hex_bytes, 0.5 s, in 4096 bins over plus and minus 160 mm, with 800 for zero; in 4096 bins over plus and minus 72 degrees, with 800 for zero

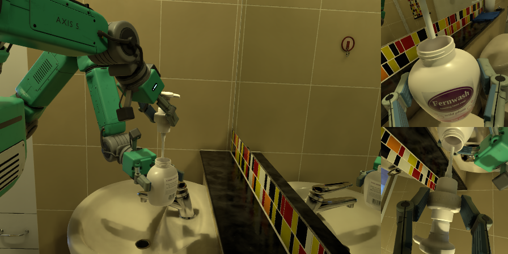R -56 133 697, 39 71 59, -83 0 55, 44. L -47 283 693, 67 14 -72, -73 0 -68, 86. Base. Camera 384, 1 21 98, 100 -5 0

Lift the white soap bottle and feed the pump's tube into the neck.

85B7F4852800800800B12800800800800800800837800800800
